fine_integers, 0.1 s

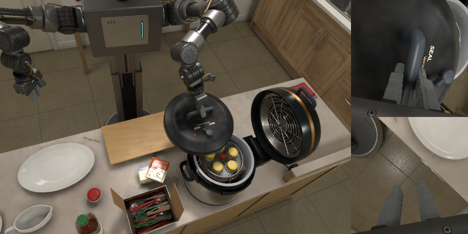R 369 -423 350, 0 0 -100, 89 -46 0, 22. L 606 250 390, 29 28 -91, 94 11 33, 18. Base. Camera 1152 -90 1245, -52 21 -82, 24 97 10
36948,-42254,35031,26854,16246,3,2241,60585,24980,38967,19681,23127,6427,1773,0,0,0

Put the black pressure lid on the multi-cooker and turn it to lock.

36846,-42248,35084,26871,16244,29,2241,65248,24628,39848,19571,23041,6558,0,10,0,0
